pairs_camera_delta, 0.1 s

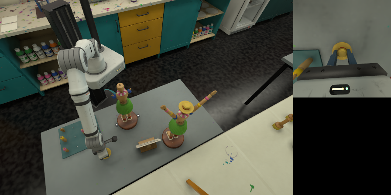R -251 334 894, 0 57 82, 48 72 -50, 30. Base. Camera 1662, 1 -57 -82

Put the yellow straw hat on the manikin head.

position x=+1 y=-7 z=-8 grip=-30 | base forward=+0 left=+0 turn_left=+0.0
